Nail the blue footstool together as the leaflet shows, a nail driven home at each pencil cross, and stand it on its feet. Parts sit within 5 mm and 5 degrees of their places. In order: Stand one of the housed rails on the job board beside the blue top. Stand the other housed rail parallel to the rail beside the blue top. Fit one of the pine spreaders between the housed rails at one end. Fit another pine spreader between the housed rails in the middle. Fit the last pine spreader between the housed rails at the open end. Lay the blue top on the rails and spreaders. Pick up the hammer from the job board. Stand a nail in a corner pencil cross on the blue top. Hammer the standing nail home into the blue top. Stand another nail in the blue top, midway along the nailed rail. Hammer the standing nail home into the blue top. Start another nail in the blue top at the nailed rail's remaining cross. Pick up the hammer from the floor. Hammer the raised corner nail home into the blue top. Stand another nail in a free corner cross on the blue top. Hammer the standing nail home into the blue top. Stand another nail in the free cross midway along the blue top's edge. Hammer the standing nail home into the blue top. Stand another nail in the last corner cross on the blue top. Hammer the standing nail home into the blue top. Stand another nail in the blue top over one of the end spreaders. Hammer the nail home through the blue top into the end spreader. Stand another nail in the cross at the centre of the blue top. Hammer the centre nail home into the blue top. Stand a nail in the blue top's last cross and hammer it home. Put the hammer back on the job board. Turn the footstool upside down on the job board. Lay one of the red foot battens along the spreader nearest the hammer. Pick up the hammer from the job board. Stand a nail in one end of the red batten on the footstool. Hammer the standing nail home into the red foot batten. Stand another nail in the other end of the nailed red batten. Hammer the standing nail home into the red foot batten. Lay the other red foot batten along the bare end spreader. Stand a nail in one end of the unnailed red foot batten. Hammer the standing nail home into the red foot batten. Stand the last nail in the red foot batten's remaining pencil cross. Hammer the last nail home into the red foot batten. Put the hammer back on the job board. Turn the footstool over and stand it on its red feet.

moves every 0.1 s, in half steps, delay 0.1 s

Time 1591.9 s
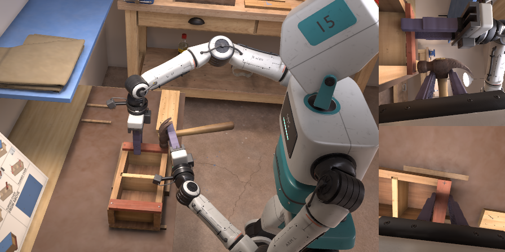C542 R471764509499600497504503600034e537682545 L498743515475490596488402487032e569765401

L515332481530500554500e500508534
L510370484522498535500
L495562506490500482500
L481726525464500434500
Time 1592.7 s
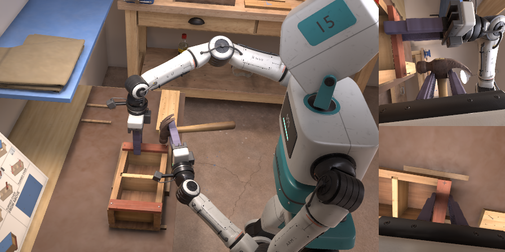C542 R471764509499600497504503600034e537681545 L500724513479474594509403476032e569766405

L496562508490500482500e503498484
L481726527464500434500e506496465
L492642513479500460500
L508386485517500534500
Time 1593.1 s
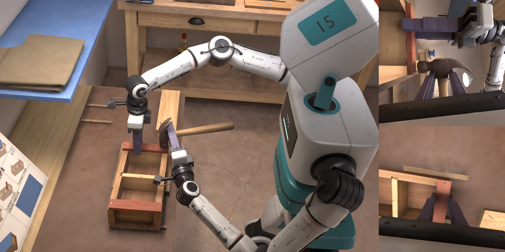C542 R471764509499600497504503600034e537682545 L498743515475489596488402486032e569765401

L515360483513502546500
L512440492480500515500
L506552500458498486500
L499538498475498489500
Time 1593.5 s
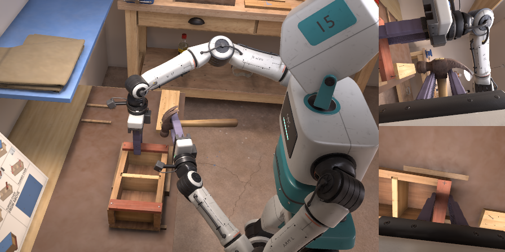C542 R471764509499600497504503600034e537682545 L500733513477497597502400497032e562759393

L500506500492500496500
L500496500
hold
hold
